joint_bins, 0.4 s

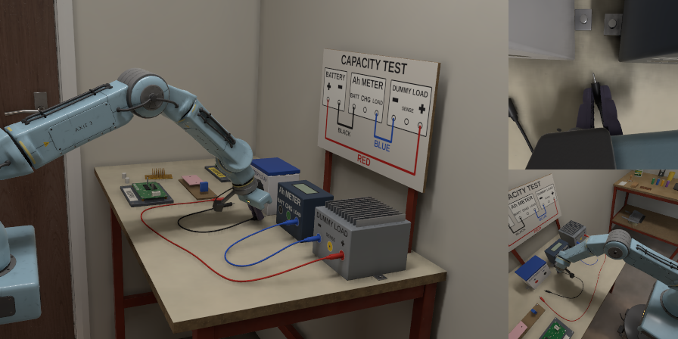R joints -13 62 5 69 -19 28 3, 761 188 22, 41 10 -91, 24 -97 1, 10. Torso joints 515. Base. Camera 183 -1134 551, 38 89 -27, 92 -39 3

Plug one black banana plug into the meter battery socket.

124 113 111 139 135 132 151 0 128 128 128 128
